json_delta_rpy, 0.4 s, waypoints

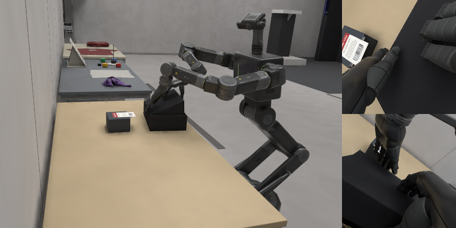R 533 2 131, 22 -2 -98, 97 -11 22, 77, tips 15 0 124, 21 92 125, 4 92 125, -13 93 122, -27 94 107. L 605 88 102, -35 21 -91, -78 47 40, 30, tips 56 -104 74, 26 -145 95, 4 -154 102, -17 -145 97, -40 -123 85. Base. Camera 1076 1607 594, -30 -90 -31, -95 30 5

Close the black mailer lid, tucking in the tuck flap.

{"right": {"position": {"x": -8.0, "y": 1.1, "z": -15.9}, "rotation": {"roll": 0.3, "pitch": 2.7, "yaw": -0.3}, "grip": 0.65, "thumb": {"thumb_x": 0.1, "thumb_y": 5.4, "thumb_z": 0.9}, "index": {"index_x": -0.1, "index_y": -0.1, "index_z": 0.0}, "middle": {"middle_x": 0.1, "middle_y": -1.3, "middle_z": 0.5}, "ring": {"ring_x": -0.1, "ring_y": 0.0, "ring_z": 0.0}, "little": {"little_x": 0.1, "little_y": 0.0, "little_z": 0.2}}, "left": {"position": {"x": -1.0, "y": 0.3, "z": -0.9}, "rotation": {"roll": 0.2, "pitch": 0.3, "yaw": -0.4}, "grip": 0.29, "thumb": {"thumb_x": 0.6, "thumb_y": 0.2, "thumb_z": 0.1}, "index": {"index_x": 2.0, "index_y": 5.0, "index_z": 6.0}, "middle": {"middle_x": 0.1, "middle_y": 0.4, "middle_z": 0.5}, "ring": {"ring_x": -0.4, "ring_y": 0.2, "ring_z": 0.1}, "little": {"little_x": -0.4, "little_y": 0.1, "little_z": -0.3}}}
